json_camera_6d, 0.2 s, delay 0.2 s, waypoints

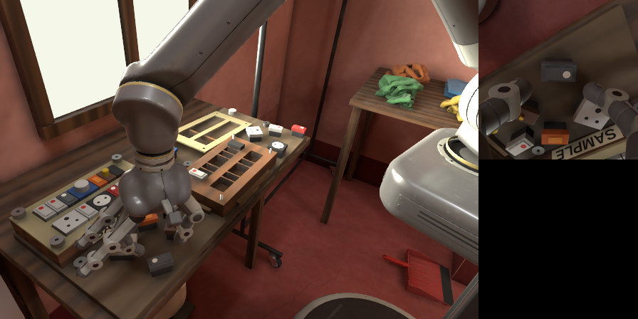R -147 149 589, -10 83 55, -90 16 -40, 54, tips 0 -40 176, 30 125 157, 0 37 178, -30 125 157. Camera 566, 7 -82 -57
{"arm": {"position": [-0.147, 0.149, 0.589], "rotation": [0.421, 0.539, -0.729, -0.902, 0.162, -0.401], "gripper": 0.054, "thumb": [0.000, -0.040, 0.176], "index": [0.030, 0.125, 0.157], "middle": [0.000, 0.037, 0.178], "ring": [-0.030, 0.125, 0.157]}}

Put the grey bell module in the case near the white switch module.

{"arm": {"position": [-0.148, 0.152, 0.587], "rotation": [0.422, 0.537, -0.730, -0.901, 0.159, -0.404], "gripper": 0.055, "thumb": [0.000, -0.040, 0.176], "index": [0.030, 0.124, 0.158], "middle": [0.000, 0.037, 0.178], "ring": [-0.030, 0.124, 0.158]}}
